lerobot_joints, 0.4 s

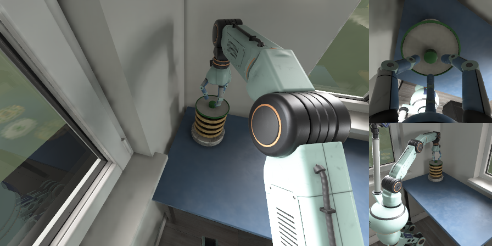R joints -22 38 44 -4 89 119, 571 226 1033, 0 0 -100, -11 -99 0, 50, tips 0 -33 147, 29 16 147, -28 17 147. Torso joints 190. Base. Camera 54 229 1437, 64 16 -75, 24 -97 0
{"j1.pos": -22.2, "j2.pos": 38.0, "j3.pos": 43.9, "j4.pos": -3.9, "j5.pos": 88.5, "j6.pos": 118.6, "grip.pos": 35, "thumb_x.pos": 0.0, "thumb_y.pos": -32.8, "thumb_z.pos": 146.9, "index_x.pos": 29.1, "index_y.pos": 16.4, "index_z.pos": 146.6, "middle_x.pos": -28.5, "middle_y.pos": 16.7, "middle_z.pos": 146.7, "t1.pos": 189.8, "forward.pos": 0.0, "left.pos": 0.0, "turn_left.pos": 0.0}

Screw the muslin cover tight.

{"j1.pos": -22.4, "j2.pos": 25.9, "j3.pos": 60.2, "j4.pos": -4.0, "j5.pos": 84.6, "j6.pos": 119.1, "grip.pos": 35, "thumb_x.pos": 0.0, "thumb_y.pos": -32.8, "thumb_z.pos": 146.9, "index_x.pos": 29.8, "index_y.pos": 16.8, "index_z.pos": 146.6, "middle_x.pos": -28.2, "middle_y.pos": 17.2, "middle_z.pos": 146.8, "t1.pos": 189.8, "forward.pos": -0.2, "left.pos": -0.2, "turn_left.pos": 0.0}
